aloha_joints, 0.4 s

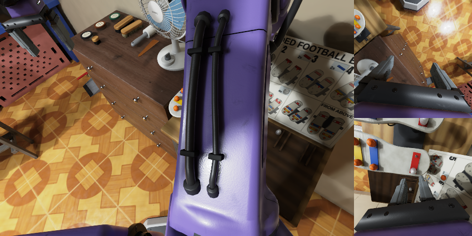R joints 131 8 -27 83 35 -59 94, 532 -460 215, 0 0 -100, 91 -42 0, 31. L joints 140 -3 23 61 17 -97 51, 588 101 416, 0 0 -100, 0 100 0, 94. Torso joints 811. Base. Camera 111 -238 681, 56 5 -83, -10 -99 -13
[2.450, -0.055, 0.398, 1.072, 0.300, -1.687, 0.893, 1.00, 2.282, 0.147, -0.473, 1.444, 0.619, -1.034, 1.632, 0.33, 0.811, 0.000, 0.000, 0.000]

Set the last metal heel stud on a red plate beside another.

[2.451, -0.054, 0.398, 1.074, 0.299, -1.686, 0.891, 1.00, 2.371, 0.362, -0.424, 1.505, 0.329, -0.933, 0.843, 0.33, 0.811, 0.000, 0.000, 0.000]
